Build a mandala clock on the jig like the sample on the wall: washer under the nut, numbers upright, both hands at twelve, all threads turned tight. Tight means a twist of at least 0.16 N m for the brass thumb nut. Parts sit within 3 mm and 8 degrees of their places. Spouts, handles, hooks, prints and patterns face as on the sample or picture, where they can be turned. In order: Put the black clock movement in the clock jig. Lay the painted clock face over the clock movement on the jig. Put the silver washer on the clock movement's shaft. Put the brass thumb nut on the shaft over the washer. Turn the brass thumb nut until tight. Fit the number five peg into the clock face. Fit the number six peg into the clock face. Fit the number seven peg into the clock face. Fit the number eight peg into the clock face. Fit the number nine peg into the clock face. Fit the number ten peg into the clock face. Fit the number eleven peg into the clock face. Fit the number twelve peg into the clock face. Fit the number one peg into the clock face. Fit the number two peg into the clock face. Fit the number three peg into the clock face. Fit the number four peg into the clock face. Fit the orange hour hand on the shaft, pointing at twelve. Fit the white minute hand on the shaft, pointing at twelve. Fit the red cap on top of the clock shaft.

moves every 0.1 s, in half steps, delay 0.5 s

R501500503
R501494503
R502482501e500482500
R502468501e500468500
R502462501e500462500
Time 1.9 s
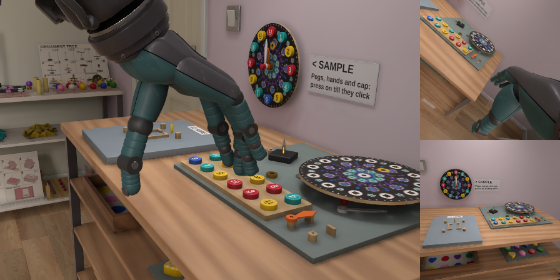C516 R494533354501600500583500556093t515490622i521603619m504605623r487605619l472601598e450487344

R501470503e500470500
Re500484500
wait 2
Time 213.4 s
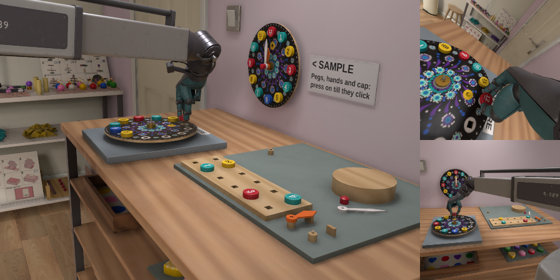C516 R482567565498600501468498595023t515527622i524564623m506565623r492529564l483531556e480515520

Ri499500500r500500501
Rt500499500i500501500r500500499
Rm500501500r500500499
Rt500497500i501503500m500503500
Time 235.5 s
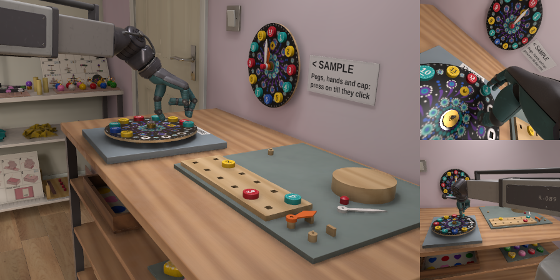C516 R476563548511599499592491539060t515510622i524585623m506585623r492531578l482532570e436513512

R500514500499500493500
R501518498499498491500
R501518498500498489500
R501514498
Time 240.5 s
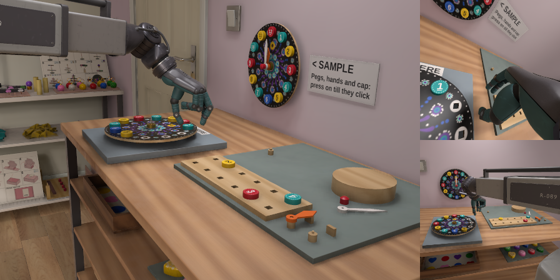C516 R492561522504600497598495479043t515517622i524575623m506575623r492531578l482532570e449510504

R545524428500550500500i500501500
R532524449500536500500i500501500
R518520473500518500500
R506512490
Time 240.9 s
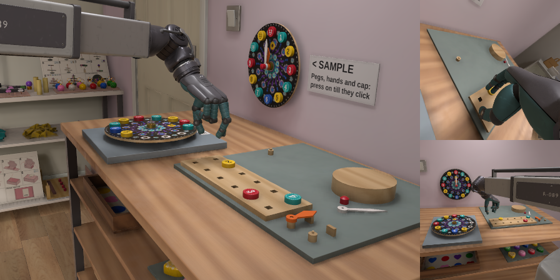C516 R503563503501600499580499440039t515520622i524573623m506573623r492531578l482532570e460511499

R503506499
R502502501
hold
hold
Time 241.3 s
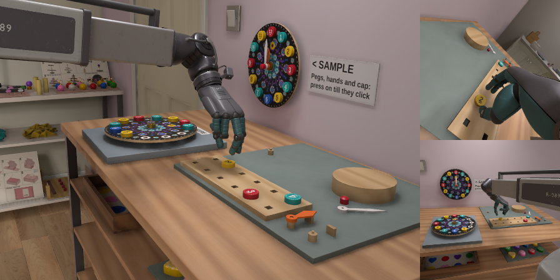C516 R511568490500600500557500418039t515521622i524574623m506575623r492531578l482533570e474515493

hold
R500504500
R502510501
R502518501
R502522501
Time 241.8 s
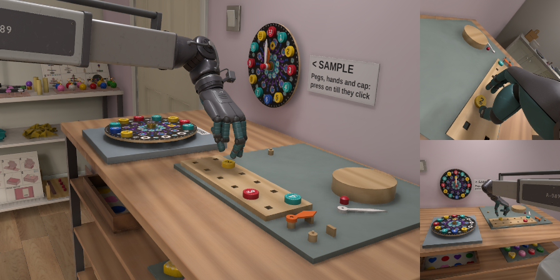C516 R511569489500600500556500417039t515521622i524574623m506575623r492531578l482533570e475516493

R500524500
R500522500
R502516501
R502510501
hold
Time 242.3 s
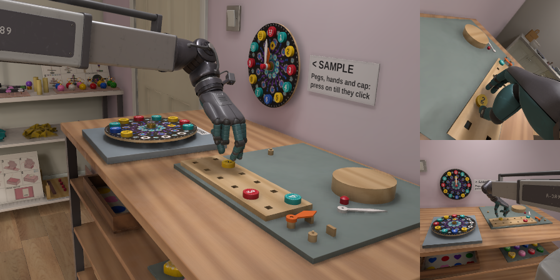C516 R511571490500600500557500417039t515521622i524574623m506575623r492531578l482533570e475518493

Rt500502500i500499500m500498500
Rt500506500i500495500m500495500
Rt500509500i500492500m500492500
Rt500512500i500490500m500490500
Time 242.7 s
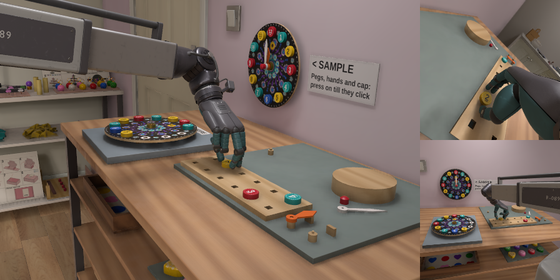C516 R511575490500600500556500417039t515521622i524574623m506575623r492531578l482533570e475522493

Rt500504499i500499500m500499500
R503504499t500508497i499497499m500497498r500499497l501499499
Rt501515494i499494498m500494497r500499496l501499496
Rt502518494i499491498m500491497r500499496l502499496
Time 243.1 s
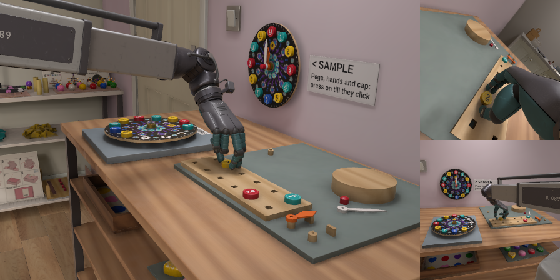C516 R511576490500600500556500417037t515521622i524573623m506573623r492531578l482533570e475522493

Rr500499496l502499496
Rt502517495i498490498m499490497r500499496l502500496
Rr500499496l501499496
Rr500499496l501499496
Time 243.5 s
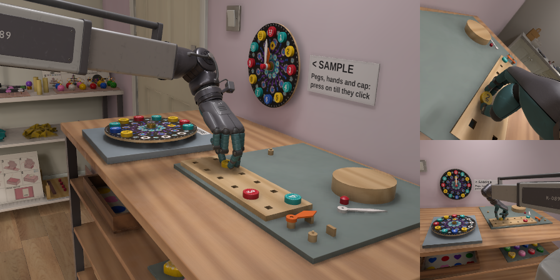C516 R511576490500600500556500417026t515527622i524568623m506568623r492531578l482533570e475522493

Rt502517494i499491498m500491497r500499496l500499496
Rr500499496
R503496499r500499496l500500498
R503490499r500500496l500501498
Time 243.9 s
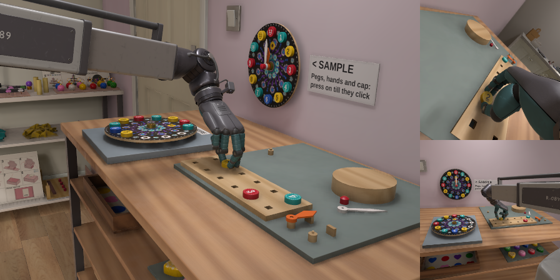C516 R511576490500600500556500417023t515529621i524567623m506567622r492530572l484531564e475522493

R502478501
R499470502500498500500
R491464516500486500500t501517494r500500497
R480464533499472502500
R464468559500450500500
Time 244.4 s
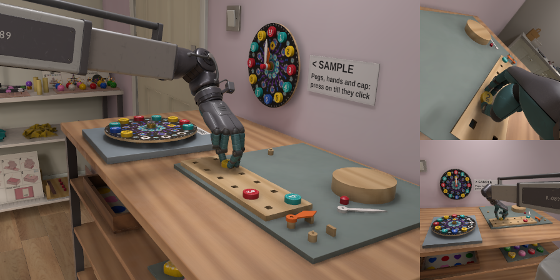C516 R511576490500600500557500417023t515529621i524567623m506567622r492528568l483530559e475522493

R453472580500432500500
R444476592500422500500
R443482595502420501500
R443488595502420501500
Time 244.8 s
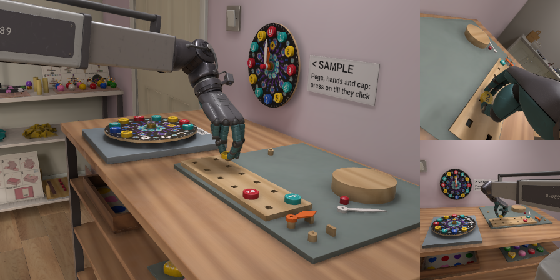C516 R511570491500600500560500420023t515529621i524567623m506567622r492528565l483531557e474517494

R443492595502420501500
R444500593504420502500
R447510591504424502500
R459518572504438500500
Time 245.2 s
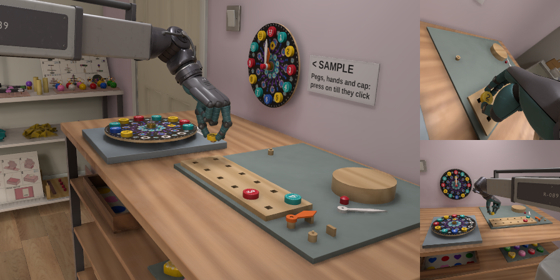C516 R501563507500600499589499454023t515529621i524567623m506567622r492528564l483531557e459512498

R473522549503456499500
R485520524502476501500
R496516509
hold
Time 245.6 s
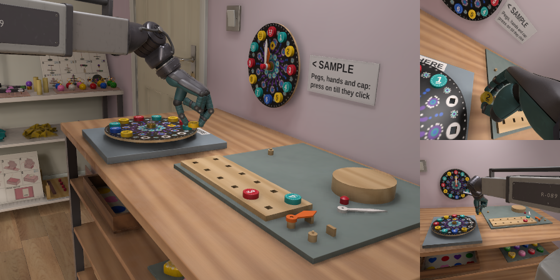C516 R489562527501600499600499510023t515529621i524567623m506567622r492528564l483531557e447510500

hold
hold
hold
hold
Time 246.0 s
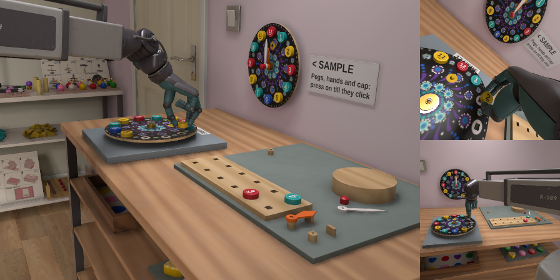C516 R482566539502600500591499542023t515529621i524567623m506567622r492528564l483531557e444513502

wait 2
R500502500501504498500
R500504500502508496500
R500506500
R501506498500504500500
hold
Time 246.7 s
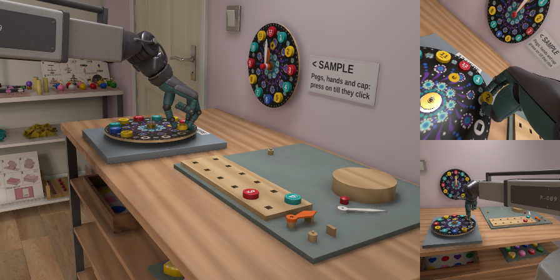C516 R482567539501600500590499543023t515529621i524567623m506567622r492528564l483531557e444514502

R503502499t501512496i499493498m500493497
Rt500504499i500498499m500498499r500500499
Rt500499500i500501500m500501500r500500501
Rr499500500
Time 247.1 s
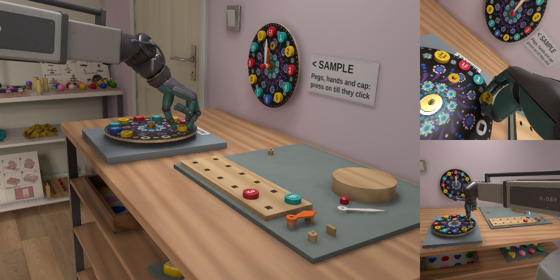C516 R481568539503600501592497539023t515529621i524567623m506567622r492528564l483531557e443515503

Ri500501500m500501500r500500499
Rt500499500i500501500m500501500r500500499
Rt500497500i500503500m500503500
Rt500496500i500504500m500504500
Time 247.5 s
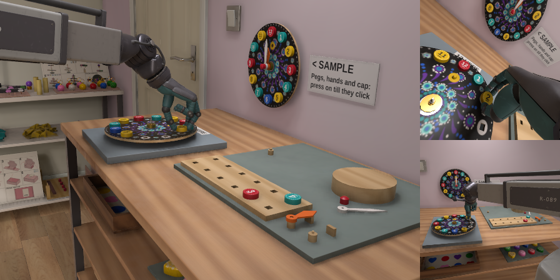C516 R481568539503600501592497539025t515528622i524567622m506567622r492528564l483531557e443516503

Ri500503500m500503500r500500502l500500502
Rr499501506l499501505
Rt500498500i500502500m500501500l500500506
R503492499t500494500i500505500m500505500r499502509l500501509
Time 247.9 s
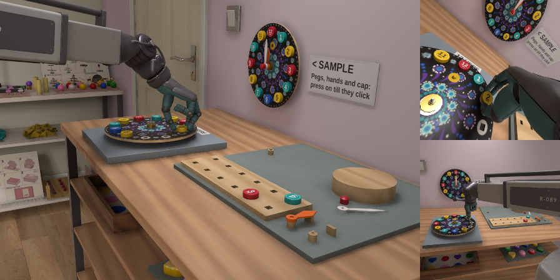C516 R481568539503600501592497539028t515527622i524569623m506569623r492528565l483531557e443516503

R503484499t500491500i500508500m500508500l500500505
R501482498t500489500i500510500m500511500r500502506
R501486498t500491500i500508500l500501502
Rr500501502l500501505
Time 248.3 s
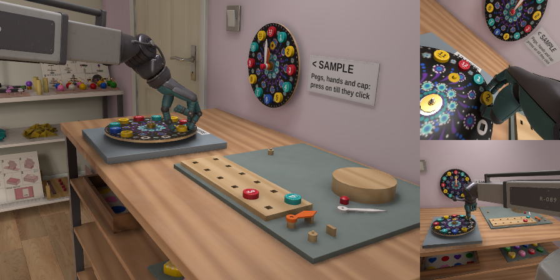C516 R481568539503600501592497539034t515523622i524572623m506573623r492529568l482531560e443516503

hold
hold
hold
R499500502500512500500
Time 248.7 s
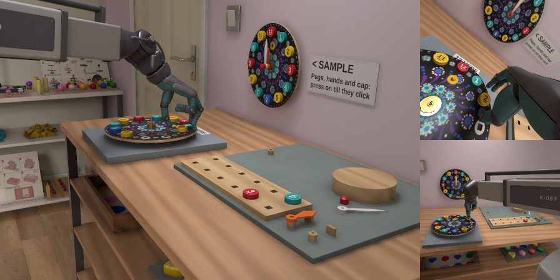C516 R481565539503600501592497539056t515512622i524583623m506583623r492531577l482532566e443513503

R496498505500528500500
R492496510500550500500
R488496514500568500500
R487494516500580500500
